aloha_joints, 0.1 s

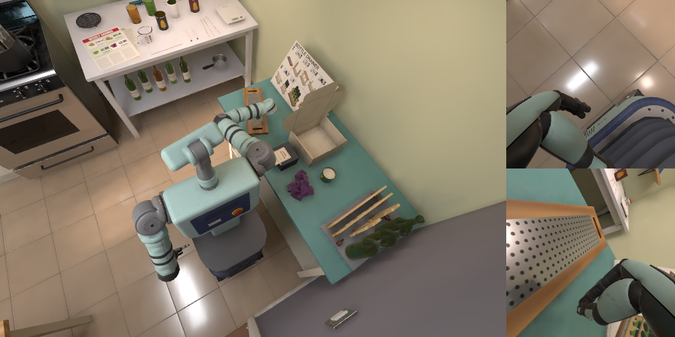R joints 84 0 118 100 -15 -66 -78, 464 -537 853, -9 -33 -94, 97 -25 0, 0, tips 12 34 104, 14 42 105, 5 37 62. L joints -29 12 -4 64 63 -36 59, 33 268 468, 15 -77 -62, -1 -63 78, 81, tips 13 10 103, 18 -89 104, 3 -90 105. Torso joints 251. Base. Camera -309 46 2036, 36 -24 -90, -47 -88 4
[-0.510, 0.216, -0.067, 1.111, 1.106, -0.620, 1.036, 1.00, 0.013, 0.010, 0.103, 0.018, -0.089, 0.104, 0.003, -0.090, 0.105, 1.467, 0.003, 2.053, 1.751, -0.258, -1.158, -1.363, 0.00, 0.012, 0.034, 0.104, 0.014, 0.042, 0.105, 0.005, 0.037, 0.062, 0.251, 0.000, 0.000, 0.000]

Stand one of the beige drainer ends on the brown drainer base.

[-0.513, 0.216, -0.066, 1.118, 1.103, -0.622, 1.041, 1.00, 0.013, 0.010, 0.103, 0.018, -0.089, 0.104, 0.003, -0.089, 0.105, 1.508, 0.001, 2.050, 1.789, -0.263, -1.125, -1.353, 0.00, 0.013, 0.025, 0.105, 0.014, 0.051, 0.107, 0.005, 0.037, 0.061, 0.250, 0.000, 0.000, 0.000]
